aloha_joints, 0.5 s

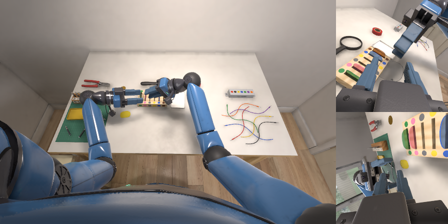R joints -23 27 82 53 -82 26, 548 175 940, -1 86 -52, 4 -52 -85, 22. L joints 29 11 93 77 -98 -66, 536 224 924, 39 -88 -25, -87 -45 21, 55. Torso joints 627. Camera 98 11 1538, 52 8 -85, 16 -99 0
[0.510, 0.188, 1.619, 1.344, -1.716, -1.145, 0.58, -0.401, 0.476, 1.433, 0.926, -1.438, 0.454, 0.23, 0.627]

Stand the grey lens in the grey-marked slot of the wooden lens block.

[0.510, 0.187, 1.620, 1.343, -1.717, -1.145, 0.56, -0.420, 0.488, 1.392, 0.922, -1.412, 0.450, 0.23, 0.627]
